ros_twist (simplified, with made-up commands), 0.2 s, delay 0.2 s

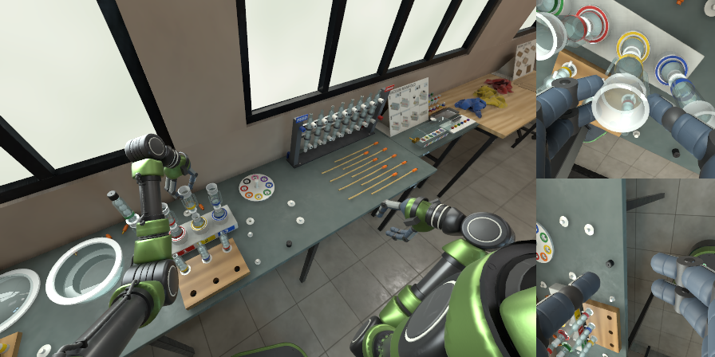R 391 -432 1109, 37 17 -91, -83 -38 -41, 41, tips 0 -29 145, 12 28 147, -12 28 147. L 665 188 1073, -5 6 -100, 68 -73 -8, 32, tips 0 23 144, 12 -25 146, -12 -26 146. Base. Camera 112 -15 1691, 66 -12 -74, -18 -98 0

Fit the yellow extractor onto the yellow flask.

right_twist: {linear: {x: 0.000, y: 0.000, z: 0.000}, angular: {x: 0.00, y: 0.00, z: 0.00}}
right_gripper: {position: 0.041}
right_thumb: {thumb_x: 0.000, thumb_y: 0.000, thumb_z: 0.000}
right_index: {index_x: 0.000, index_y: 0.000, index_z: 0.000}
right_middle: {middle_x: 0.000, middle_y: 0.000, middle_z: 0.000}
left_twist: {linear: {x: 0.002, y: 0.000, z: -0.003}, angular: {x: 0.00, y: 0.02, z: 0.00}}
left_gripper: {position: 0.017}
left_thumb: {thumb_x: 0.000, thumb_y: 0.000, thumb_z: 0.000}
left_index: {index_x: 0.000, index_y: 0.000, index_z: 0.000}
left_middle: {middle_x: 0.000, middle_y: 0.000, middle_z: 0.000}
cmd_vel: {linear: {x: 0.000, y: 0.000}, angular: {z: 0.00}}
